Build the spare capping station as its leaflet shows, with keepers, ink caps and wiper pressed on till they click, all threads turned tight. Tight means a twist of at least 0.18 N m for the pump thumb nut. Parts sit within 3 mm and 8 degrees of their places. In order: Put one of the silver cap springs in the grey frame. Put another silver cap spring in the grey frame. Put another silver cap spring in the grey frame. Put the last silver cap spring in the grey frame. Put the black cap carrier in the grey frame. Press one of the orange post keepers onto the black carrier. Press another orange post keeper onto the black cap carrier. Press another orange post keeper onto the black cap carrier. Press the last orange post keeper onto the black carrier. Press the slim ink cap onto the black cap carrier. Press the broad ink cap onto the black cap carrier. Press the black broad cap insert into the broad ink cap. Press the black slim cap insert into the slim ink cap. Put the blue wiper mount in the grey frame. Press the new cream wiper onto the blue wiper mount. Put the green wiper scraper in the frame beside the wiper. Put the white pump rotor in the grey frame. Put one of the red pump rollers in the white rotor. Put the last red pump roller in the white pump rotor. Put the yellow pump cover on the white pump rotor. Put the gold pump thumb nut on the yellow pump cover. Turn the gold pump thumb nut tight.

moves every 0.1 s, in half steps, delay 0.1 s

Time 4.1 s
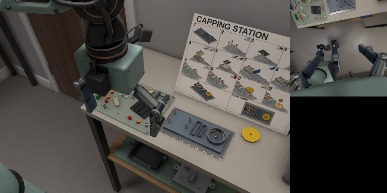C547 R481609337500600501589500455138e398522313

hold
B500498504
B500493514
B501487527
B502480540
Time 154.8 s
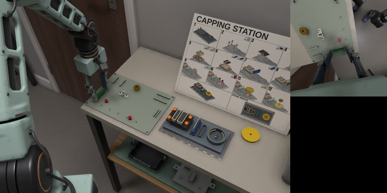C547 R444684430500600501445501416055e426549373

hold
hold
hold
hold
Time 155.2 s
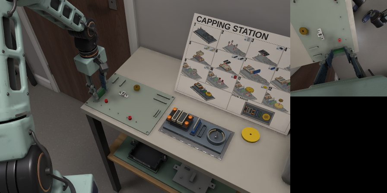C547 R444684430500600501445501416045e426549373

R500500500500500500492
hold
hold
R500482500
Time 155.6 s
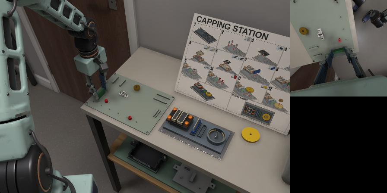C547 R444684430500600501445501416045e426549373

R502464499
R515446490
R534438480
R559450468
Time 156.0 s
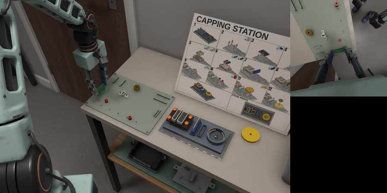C547 R448673428500600502445501416045e427543366

R578474457
R590490452498498501500
R590496452
R588500452
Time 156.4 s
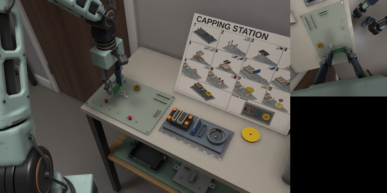C547 R466669419499600501446500416045e437539361

R588502452
R590500452501500498500
R590500452
R588500452
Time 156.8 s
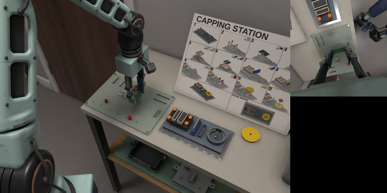C547 R486669408499600501446501416045e446538359

R589500450
R591500450
R591500450499500498500
R590500452
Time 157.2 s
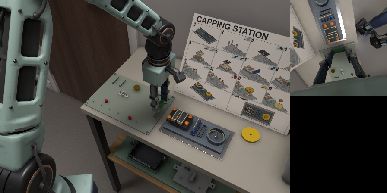C547 R506669397500600501446501416045e456539357

R590500452
R590500452
R586502453500498500500
R578506457
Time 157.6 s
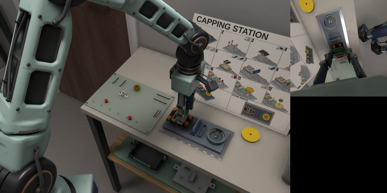C547 R526669387500600501447501415045e467543355

R566512464
R539526478
R515536492
R504532499
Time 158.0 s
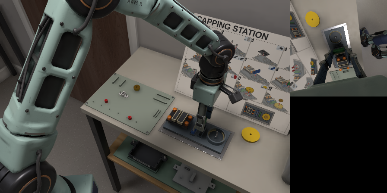C547 R536675382500600501447500415045e474547355

R500522500
R500512500
R498506499
hold
